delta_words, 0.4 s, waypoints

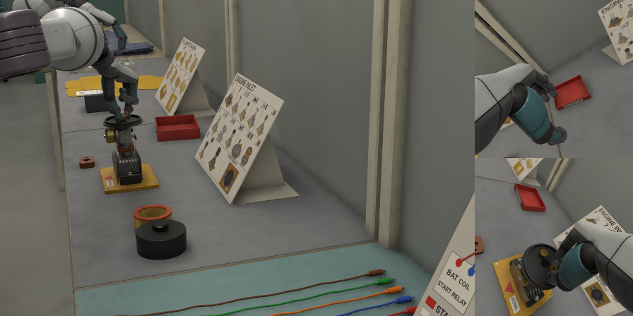R -332 424 1701, 0 100 -1, 60 1 80, 3, tips 22 43 153, 24 75 155, 9 56 78. L -461 314 2150, 0 100 0, -95 0 -31, 70, tips 21 -13 153, 34 -103 155, 9 -103 154. Base. Camera 628, -1 31 95, 100 3 0

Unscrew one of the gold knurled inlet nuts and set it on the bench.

R right 0 tipaway 1 ccw 13 close 3t502519494i503481493m500500500 L right 0 tipaway 0 open 1t500500500i500500500m500500500 B500500500
